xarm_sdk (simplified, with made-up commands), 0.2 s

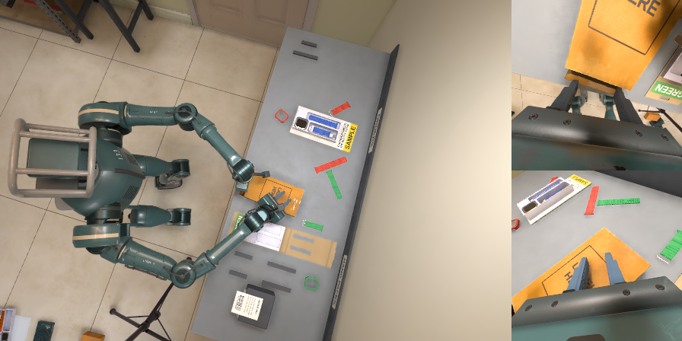R 716 -112 56, 65 44 -62, 56 -83 0, 31. L 552 -33 50, -2 -5 -100, -28 -96 5, 66. Base. Camera 585 -208 1243, 1 18 -98, 100 -7 0
right.set_servo_cartesian([715.6, -112.4, 55.9, 179.8, -51.7, 34.3])
right.set_gripper_position(236)
left.set_servo_cartesian([551.7, -32.5, 50.4, 176.9, 0.3, -16.1])
left.set_gripper_position(508)
base.move(0.0, 0.0, 0.0)

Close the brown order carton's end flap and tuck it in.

right.set_servo_cartesian([715.5, -113.9, 39.2, 180.0, -49.7, 34.1])
left.set_servo_cartesian([551.9, -31.3, 42.4, 175.8, 0.6, -17.6])
